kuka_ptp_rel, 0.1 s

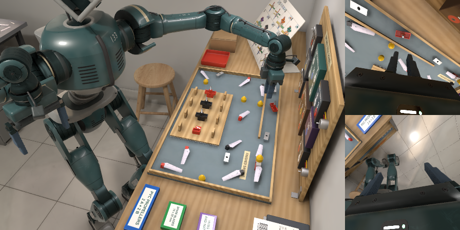R joints 133 77 -97 130 -60 110 -125, 280 -302 1059, 0 0 -100, 4 -100 0, 110. L joints 88 63 -91 70 91 -88 51, 505 480 873, -1 -2 -100, 70 -72 1, 23. Torso joints 323. Base. Camera 910 -468 1589, -54 54 -65, 73 69 -3

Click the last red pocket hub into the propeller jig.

L: PTP_REL {A1 -0.72, A2 -1.78, A3 0.11, A4 -4.32, A5 -0.07, A6 0.49, A7 -2.10}
